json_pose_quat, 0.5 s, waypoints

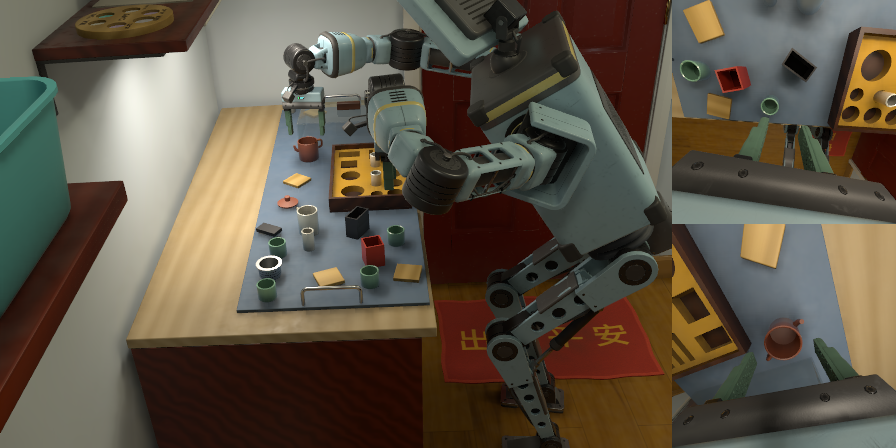R 674 -172 97, 0 -1 -100, 100 -1 0, 80. L 390 232 160, 0 -1 -100, 0 -100 1, 42. Base. Camera 204 1681 931, 18 -84 -52, -98 -17 -7
{"right": {"position": [0.674, -0.172, 0.097], "rotation": [0.002, 0.709, 0.705, -0.002], "gripper": 0.080}, "left": {"position": [0.390, 0.232, 0.160], "rotation": [0.003, 1.000, -0.002, -0.001], "gripper": 0.042}, "base": [0.000, 0.000, 0.000]}

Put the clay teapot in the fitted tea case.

{"right": {"position": [0.674, -0.172, 0.096], "rotation": [0.005, 0.709, 0.706, -0.001]}, "left": {"position": [0.369, 0.297, 0.155], "rotation": [0.000, 1.000, 0.000, 0.000]}}
